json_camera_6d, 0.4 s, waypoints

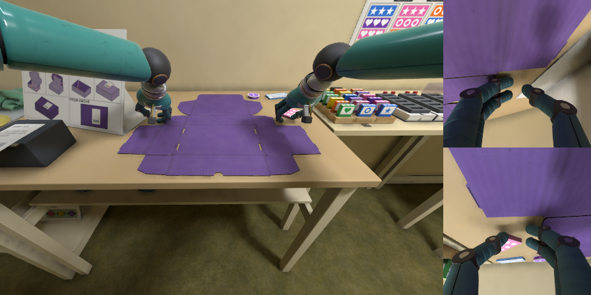R 229 -108 558, -1 29 96, -100 -1 0, 26, tips 0 -22 145, 12 21 147, -12 21 147. L -230 -107 554, -36 28 89, -93 -12 -34, 12, tips 0 16 145, 12 -14 146, -12 -14 147. Base. Head 0 38. Camera 1042, 0 -79 -62
{"right": {"position": [0.229, -0.108, 0.558], "rotation": [-0.008, 0.957, -0.290, -1.000, -0.009, -0.003], "gripper": 0.026, "thumb": [0.000, -0.022, 0.145], "index": [0.012, 0.021, 0.147], "middle": [-0.012, 0.021, 0.147]}, "left": {"position": [-0.230, -0.107, 0.554], "rotation": [-0.016, 0.952, -0.305, -0.934, -0.123, -0.336], "gripper": 0.012, "thumb": [0.000, 0.016, 0.145], "index": [0.012, -0.014, 0.146], "middle": [-0.012, -0.014, 0.147]}, "base": [0.000, 0.000, 0.000], "head": [0.001, 0.665]}

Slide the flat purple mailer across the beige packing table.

{"right": {"position": [0.229, -0.084, 0.533], "rotation": [-0.010, 0.957, -0.290, -1.000, -0.008, 0.009], "gripper": 0.028, "thumb": [0.000, -0.022, 0.145], "index": [0.012, 0.025, 0.148], "middle": [-0.012, 0.021, 0.147]}, "left": {"position": [-0.230, -0.084, 0.527], "rotation": [-0.011, 0.952, -0.305, -0.936, -0.117, -0.331], "gripper": 0.014, "thumb": [0.000, 0.015, 0.145], "index": [0.012, -0.017, 0.148], "middle": [-0.012, -0.014, 0.146]}, "base": [0.000, 0.000, 0.000], "head": [0.000, 0.665]}
